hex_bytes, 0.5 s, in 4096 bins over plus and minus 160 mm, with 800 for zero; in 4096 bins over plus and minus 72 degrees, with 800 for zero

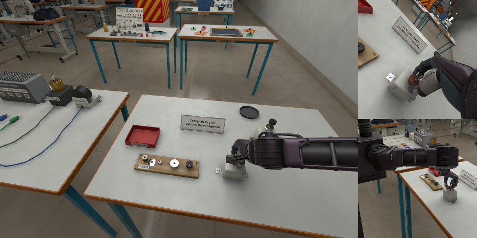R 194 463 308, 0 100 0, 8 0 100, 27, tips 13 19 104, 21 58 105, 5 58 105, -9 34 51, -18 33 46. Base. Camera 546, 0 67 74, 100 0 0

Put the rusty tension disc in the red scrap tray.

80E80155E800800800D9480080080080080080080080080080180C7F37FE8097F1800800800
